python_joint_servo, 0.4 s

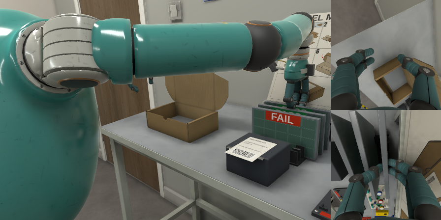R joints 89 51 -55 49 79 -93 15, 644 -334 916, 3 1 -100, 100 0 3, 6, tips 0 -12 145, 12 11 146, -12 11 147. L joints 82 75 -59 113 -105 81 32, 524 254 950, 34 1 -94, 84 -46 30, 52, tips 0 35 145, 12 -34 147, -12 -34 147. Torso joints 451. Base. Camera -133 -676 1192, 61 73 -31, 75 -66 -9
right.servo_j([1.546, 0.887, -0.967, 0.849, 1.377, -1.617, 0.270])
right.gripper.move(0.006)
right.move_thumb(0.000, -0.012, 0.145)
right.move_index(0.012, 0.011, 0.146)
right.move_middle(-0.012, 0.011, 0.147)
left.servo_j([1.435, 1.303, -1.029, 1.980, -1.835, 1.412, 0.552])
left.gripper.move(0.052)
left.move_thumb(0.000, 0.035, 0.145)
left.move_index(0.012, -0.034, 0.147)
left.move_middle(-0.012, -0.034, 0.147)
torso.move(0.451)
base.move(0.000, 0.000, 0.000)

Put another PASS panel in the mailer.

right.servo_j([1.675, 0.901, -0.939, 0.801, 1.377, -1.753, 0.247])
right.gripper.move(0.000)
right.move_thumb(0.000, 0.011, 0.132)
right.move_index(0.012, -0.008, 0.137)
right.move_middle(-0.012, -0.008, 0.137)
